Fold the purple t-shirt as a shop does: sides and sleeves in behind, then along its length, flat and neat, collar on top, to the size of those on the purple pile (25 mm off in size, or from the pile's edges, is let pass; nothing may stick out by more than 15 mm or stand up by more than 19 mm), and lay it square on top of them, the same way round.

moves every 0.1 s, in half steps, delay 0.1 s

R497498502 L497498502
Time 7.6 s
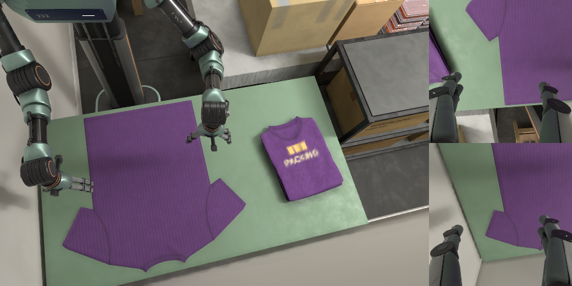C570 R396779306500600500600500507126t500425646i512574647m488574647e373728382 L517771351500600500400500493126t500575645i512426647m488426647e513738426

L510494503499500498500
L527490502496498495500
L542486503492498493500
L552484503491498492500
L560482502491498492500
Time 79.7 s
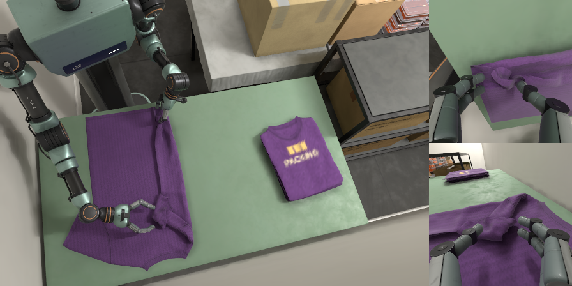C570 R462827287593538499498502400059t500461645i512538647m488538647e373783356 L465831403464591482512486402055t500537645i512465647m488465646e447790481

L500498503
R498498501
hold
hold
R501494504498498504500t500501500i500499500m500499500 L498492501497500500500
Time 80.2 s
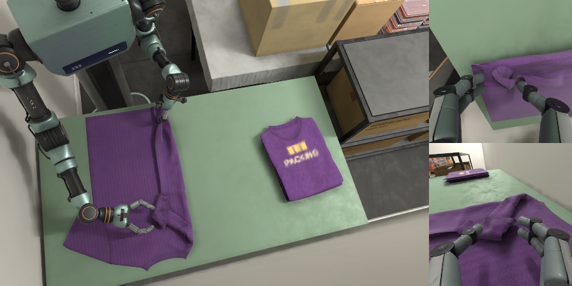C570 R461827287593537499498502400059t500461645i512538647m488538647e373783356 L465831403463591483512486402055t500537645i512465647m488465646e446790481

R505490506498498507500 L498486504494502499500
R510486510496496508500t500504500i500497500m500497500 L498482504492502499500
R511484512496496511500t500502500i500498500m500498500 L499480506490502497500
R513484510494496512500t500503500i500497500m500497500 L501480504490504497500
R514486512494494515500t500501500 L500480503492504496500
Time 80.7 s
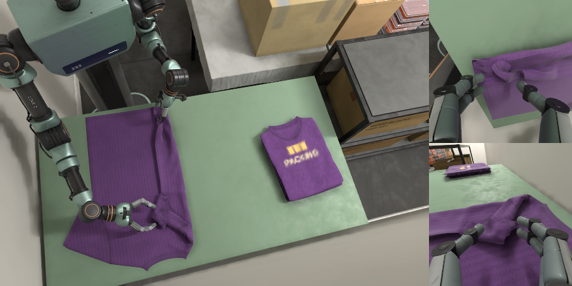C570 R464824289589545500501498400055t500464645i512536647m488536647e374784358 L465826403465591477509479403055t500537645i512465647m488465646e448788485

R517488512494494515500t500503500i500497500m500497500 L501484502495504496500
R520488513494494515500t500502500 L501490502496504498500i500501500
R521492514494494515500t500503500i500497500m500497500 L504494502498506497500t500496500i500503500m500503500
R522492513492494513500m500498500 L508496504499506496500t500497500
R524494515494494515500t500503500i500497500m500497500 L511496502501506494500t500497500
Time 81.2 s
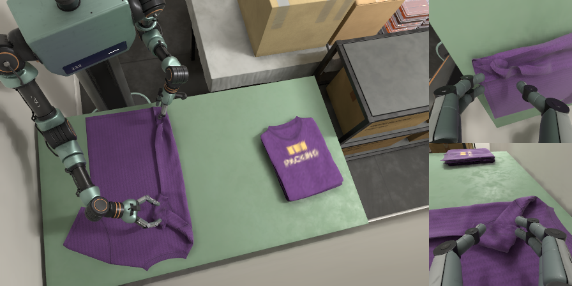C570 R469823292582557502507493401048t500467645i512532647m488532647e380783359 L466824404466591476504476403051t500535645i512467647m488466646e449788486

R524496515494496515500t500501500m500498500 L516496501501506494500t500498500i500502500m500503500
R525498516495496514500t500503500i500497500m500497500 L518498501499506496500t500497500i500503500
R528500517494494512500t500500501i500499500m500499500 L522498503500506497500m500503500
R529500515494494512500t500504499i500497499m500497499 L522498503502506496500t500497500i500503500
R528502514494494512500t500501500i500499500m500499500 L522498503501506494500m500502500
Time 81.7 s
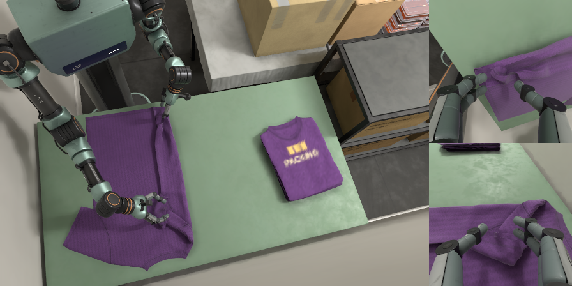C570 R476823296575566502513489401043t500469646i512530647m488530647e388781360 L471824404469593479498477403044t500531645i512470647m488470647e457789486

R525504513496496511500i500499500 L521498501501506494500t500497499i500503499m500502499
R522504513497496510500 L521498501500506497500t500498500i500502500m500502500
R520502513496496508500t500504500i500497500m500497500 L518498501500506497500t500497500i500503500m500502500
R516504511498498507500t500500501i500499500m500499500 L516498501500504497500t500494499i500505499m500504499
R509502506498498504500t500501500 L508498501500502497500t500501500i500499500m500500501
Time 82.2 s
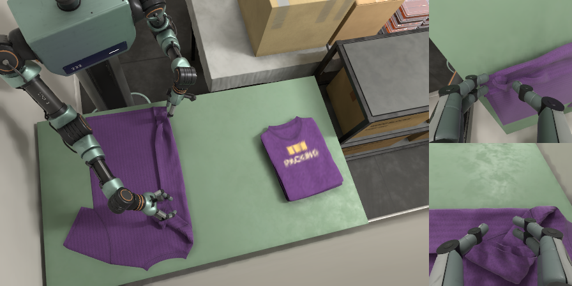C570 R482825299569573503518487402038t500472645i512527647m488528647e395778361 L477824404471594481492478403037t500527645i512473647m488472646e466789487

Rt500499500 Li500499500
Lt500503501m500498501
Li500499500
hold
hold
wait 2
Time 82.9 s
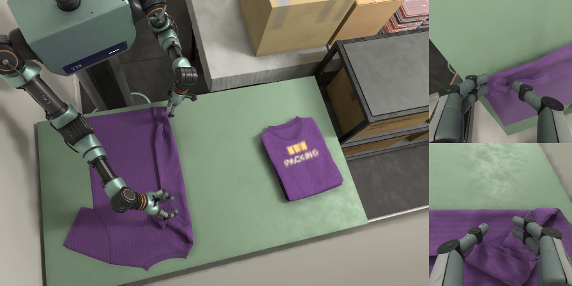C570 R483825299568573503518487403039t500471645i512528647m488528647e395777361 L478824404471594481492478403040t500529646i512472646m488472647e467789487

hold
L495500494502498499500t500491500i500508500m500509500
L491502484t500488500i500512500m500513500
L487502477503498498500t500488500m500513500
L486502475503496498500t500489500i500512500m500512500
L485502474502496496500t500496499i500502499m500503499
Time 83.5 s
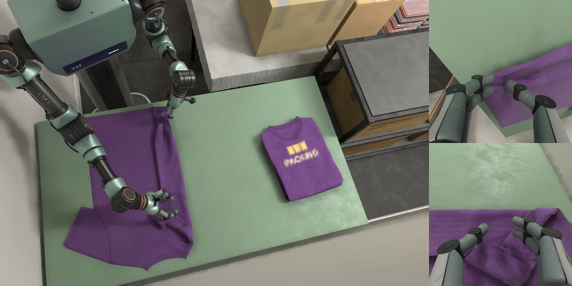C570 R482825299568573503518487403039t500471645i512528647m488528647e395777361 L476824400473595482494480402015t500516646i512484647m488484647e456792478

R498498501 L483504475505496496500t500497500i500502500m500504500
R498502501 L486502478t500498499i500501499m500502499
R498506501 L490502483503498498500t500495499i500504500m500505499
R498508501 L494506489500498497500t500499500i500499500m500501500
R498510501 L494508495t500498499i500501500m500503499
